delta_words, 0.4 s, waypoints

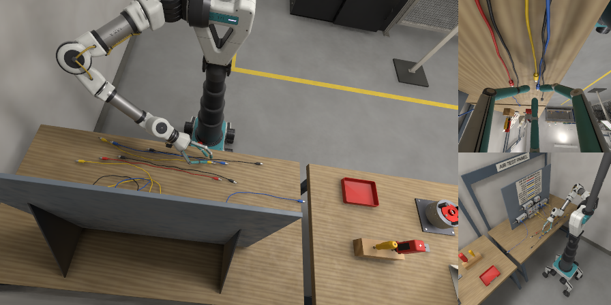R 45 1107 512, 73 68 -12, 44 -33 83, 25, tips 0 -19 199, 17 10 199, -16 10 199. Base. Camera 1964, 12 89 44, 99 -13 0

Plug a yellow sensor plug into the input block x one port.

R right 8 down 17 away 1 ccw 1 tipleft 1 close 13t500507498i491495497m509494497 B500500500
